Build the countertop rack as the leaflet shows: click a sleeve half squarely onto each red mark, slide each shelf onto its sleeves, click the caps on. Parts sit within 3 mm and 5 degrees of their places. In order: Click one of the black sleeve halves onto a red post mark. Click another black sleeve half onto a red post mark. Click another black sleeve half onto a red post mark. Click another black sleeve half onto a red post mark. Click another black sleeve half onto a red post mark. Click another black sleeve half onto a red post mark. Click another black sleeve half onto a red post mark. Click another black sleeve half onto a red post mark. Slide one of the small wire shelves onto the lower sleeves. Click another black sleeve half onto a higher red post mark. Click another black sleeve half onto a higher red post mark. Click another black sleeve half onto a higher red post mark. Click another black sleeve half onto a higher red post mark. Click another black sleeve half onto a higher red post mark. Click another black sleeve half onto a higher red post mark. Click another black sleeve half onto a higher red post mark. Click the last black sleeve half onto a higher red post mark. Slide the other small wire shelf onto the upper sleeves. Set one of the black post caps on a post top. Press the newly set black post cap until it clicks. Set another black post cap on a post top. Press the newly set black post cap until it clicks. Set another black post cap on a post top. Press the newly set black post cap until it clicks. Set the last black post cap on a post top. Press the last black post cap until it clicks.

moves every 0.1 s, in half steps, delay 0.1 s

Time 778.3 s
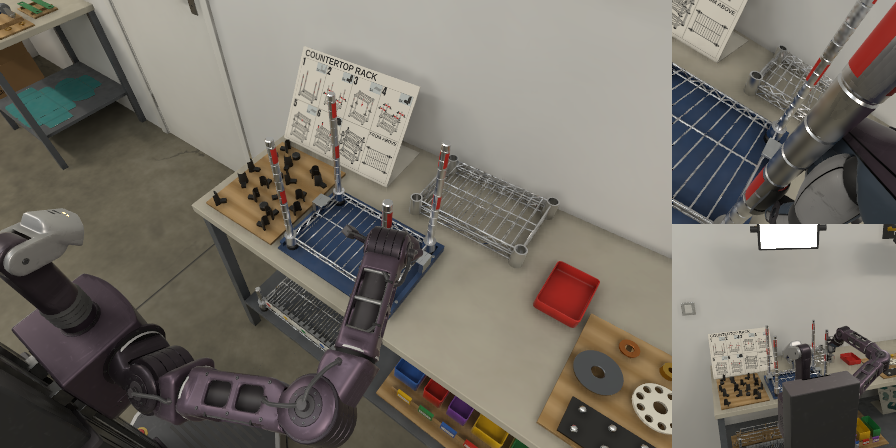C549 R518683380480597510566506575004t508528604i513552606m505538554r492535548l481535544e485656299

R515502486t503505499i501493498r500500501l501499501
R516502485t500505499l501499501
R512502490t499504499m500500501r500500501l500500501
Rt499503499l500500501
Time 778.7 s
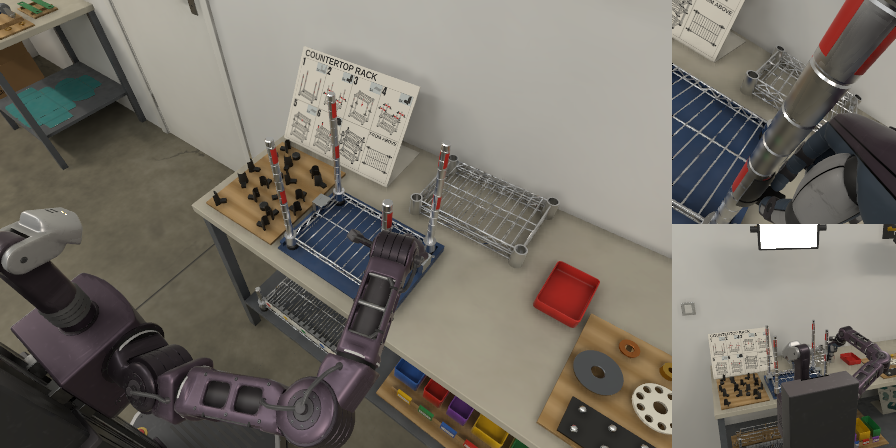C549 R520683378480597511565505576001t514529604i514548605m505537555r492535549l482534545e485657298

Rt499503499m500500501r500500501
hold
hold
R519498481500500500500t499501500i500498500m500500501l500500501
R535490466501500502500t498496500i499503500m500500502r500499502
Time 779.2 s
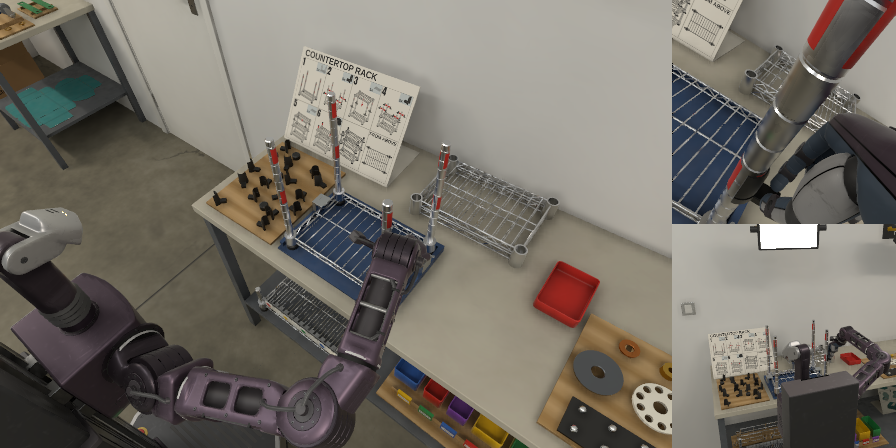C549 R521683377480597511565505576000t514531603i514548605m506537556r492535550l482534546e485657297

R534486454504502502500t499491501i499508501m500501503r500498503l500500502
R515486452507502503500t499490501i499510501m500501503r500499503l500500502
R487496447514504500500m500500502r500499502
R463506438522504498500m500500502r500500502l500500501
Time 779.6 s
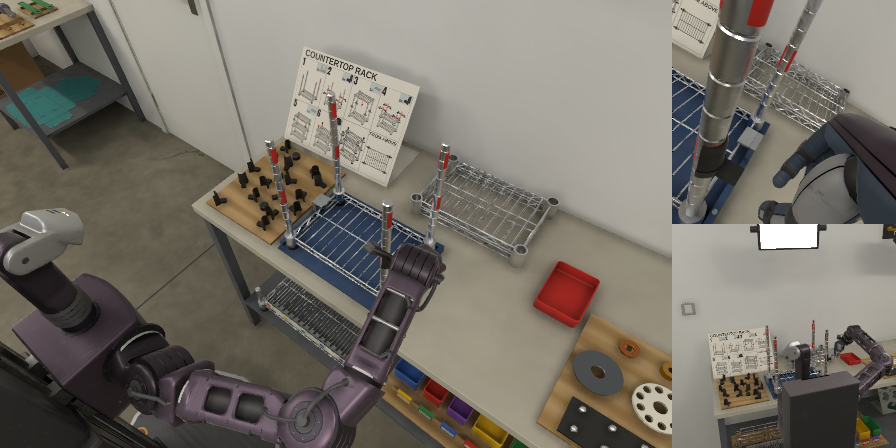C549 R526681368478597514566504575010t513523604i513555606m506538560r492534553l482534548e484662291

R443518430529504493500l501499502
R430524429531504489500
R434524438530504490500m500499501l500500501e447614422
R446518454522502493500l500500501
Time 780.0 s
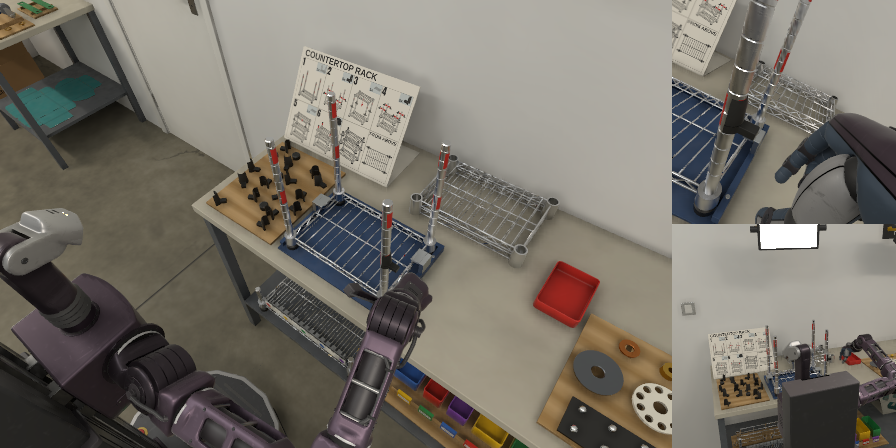C549 R515684355484593534568485572014t512521605i513557606m506537561r492534555l482533550e475685273

R469510475511502495500
hold
hold
hold
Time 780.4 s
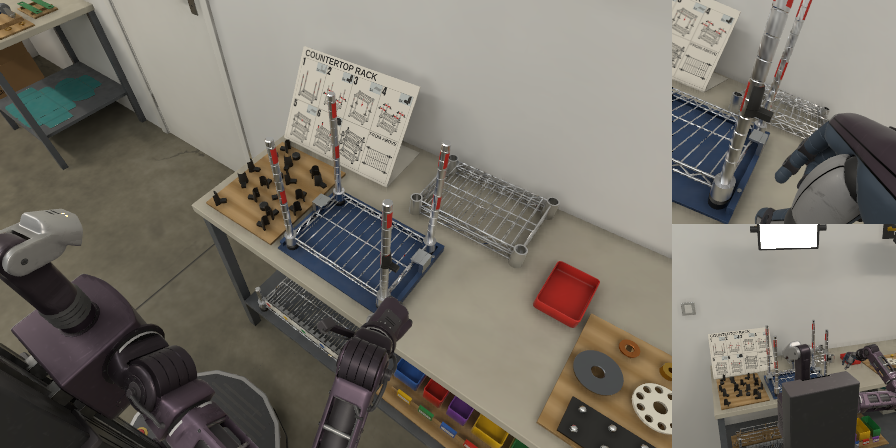C549 R510686350488590542569477569013t512521605i513557606m506536562r492534555l482533550e471691269

R498500501
hold
Re496490493
Re492480488
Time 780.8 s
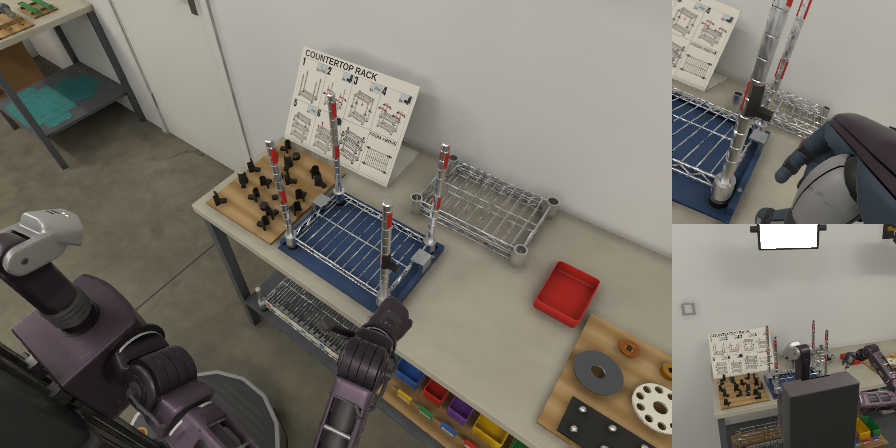C549 R510686350487590541569478569013t512521605i513557606m506536562r492534555l482533550e472691269

R498500501e492474488
Re493478490
Re491480489
Re492474488
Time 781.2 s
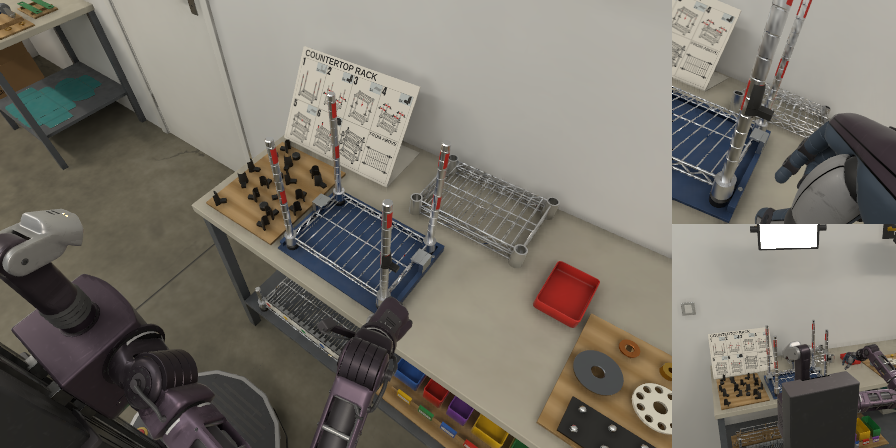C549 R510686350487590541569478569013t512521605i513557606m506536562r492534555l482533550e470686267

Re490476488
Re493480490
hold
hold
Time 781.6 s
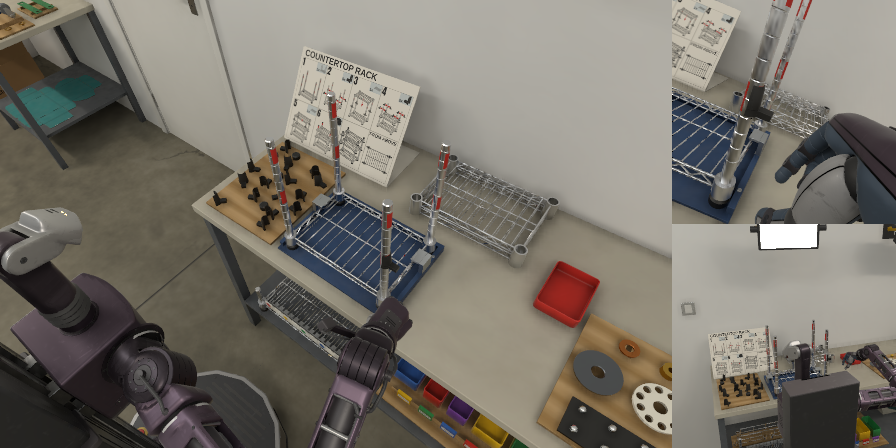C549 R510686350487590541568478569013t512521605i513557606m506536562r492534555l482533550e468682265

hold
hold
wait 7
B500505500
B501513500
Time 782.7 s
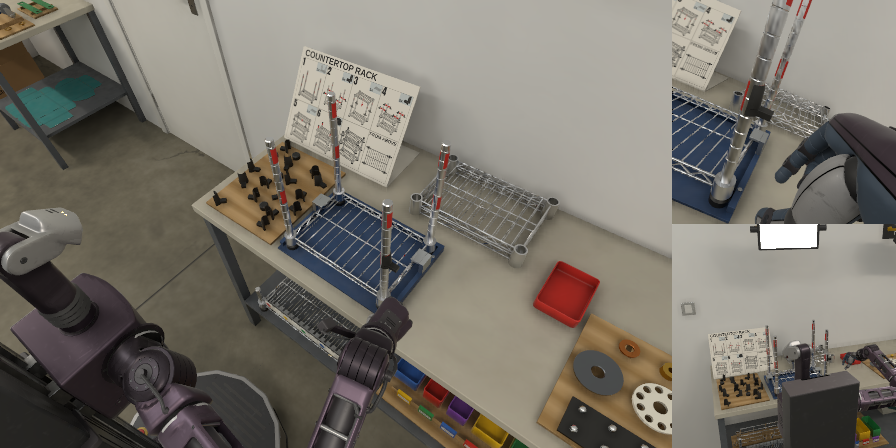C549 R510686350487590541569478569013t512521605i513557606m506536562r492534555l482533550e468681265

B502522500
B503530500
B503539500
B504545500
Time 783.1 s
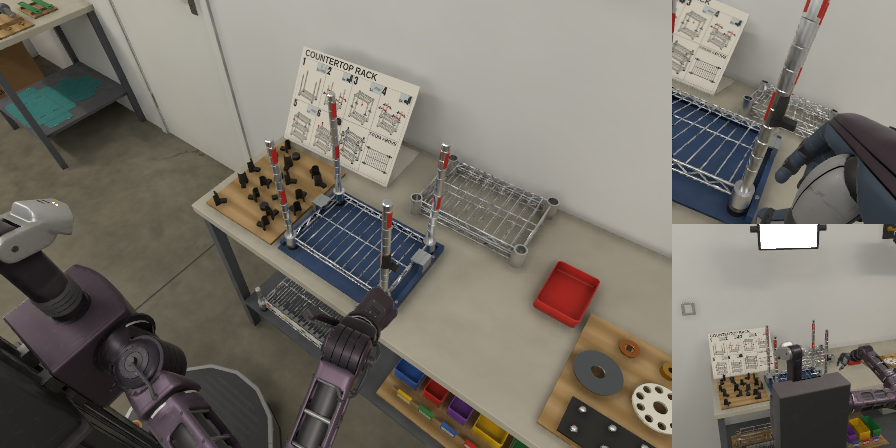C549 R503686357487590541569478569013t512521605i513557606m506536562r492534555l482533550e462681270

B505552500
B505557500
B505563500
B505566500
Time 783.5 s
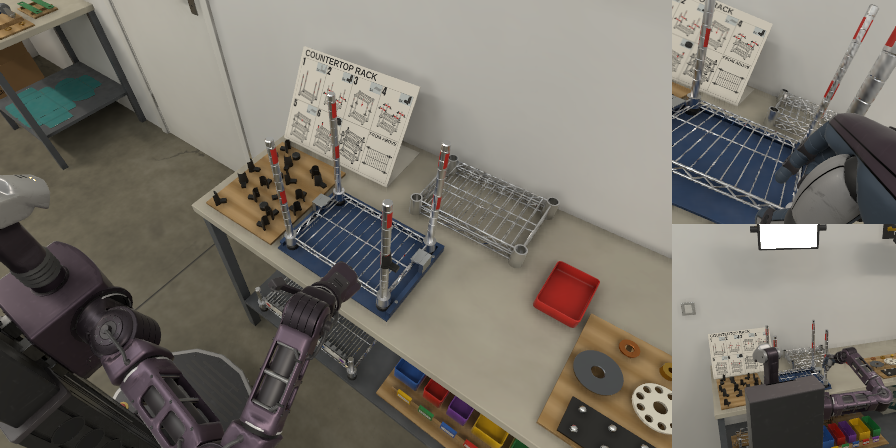C549 R486686373487590541568478569013t512521605i513557606m506536562r492534555l482533550e446681285

B506569500
B506571500
B506571500
B506572500
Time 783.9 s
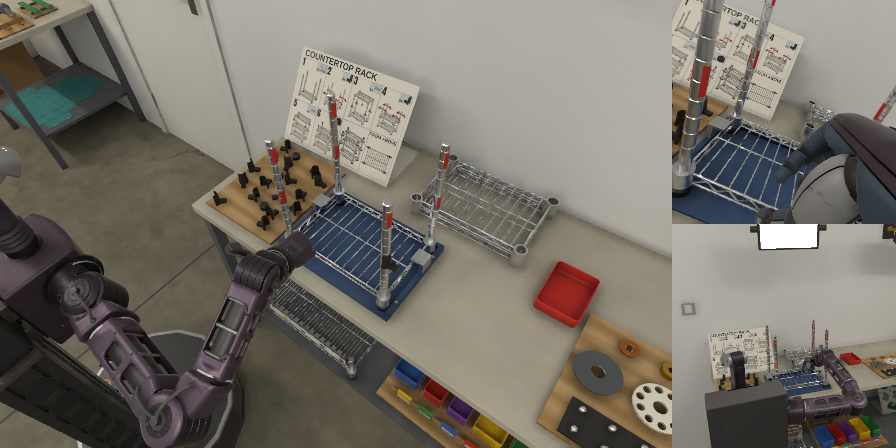C549 R464686393487590541568478569013t512521605i513557606m506536562r492534555l482533550e425681304

B506569500
B506567500
B505564500
B505560499
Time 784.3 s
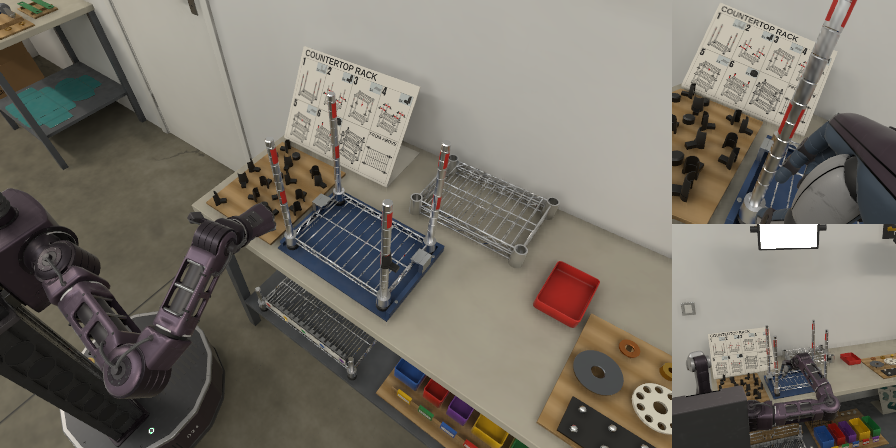C549 R442686412487590541568478569013t512521605i513557606m506536562r492534555l482533550e402681324

B505555499
B504548500
B503540501
B503533500
